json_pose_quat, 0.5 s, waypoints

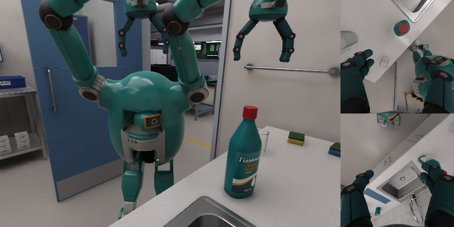R 322 40 1318, 6 10 -99, -12 99 9, 105, tips 0 -62 146, 12 60 147, -12 60 147. L 366 363 1309, 0 0 -100, -15 -99 0, 106, tips 0 62 146, 12 -61 147, -12 -61 147. Camera 905 120 1299, -96 0 -29, -1 100 2
{"right": {"position": [0.322, 0.040, 1.318], "rotation": [0.034, -0.059, 0.996, 0.048], "gripper": 0.105, "thumb": [0.000, -0.062, 0.146], "index": [0.012, 0.060, 0.147], "middle": [-0.012, 0.060, 0.147]}, "left": {"position": [0.366, 0.363, 1.309], "rotation": [0.000, 0.997, -0.077, 0.001], "gripper": 0.106, "thumb": [0.000, 0.062, 0.146], "index": [0.012, -0.061, 0.147], "middle": [-0.012, -0.061, 0.147]}}

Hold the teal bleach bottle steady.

{"right": {"position": [0.363, 0.060, 1.270], "rotation": [0.100, -0.185, 0.966, 0.154], "gripper": 0.093, "thumb": [0.000, -0.053, 0.146], "index": [0.012, 0.051, 0.147], "middle": [-0.012, 0.051, 0.147]}, "left": {"position": [0.407, 0.342, 1.241], "rotation": [0.001, 0.971, -0.239, -0.001], "gripper": 0.074, "thumb": [0.000, 0.049, 0.146], "index": [0.012, -0.040, 0.147], "middle": [-0.012, -0.040, 0.147]}}
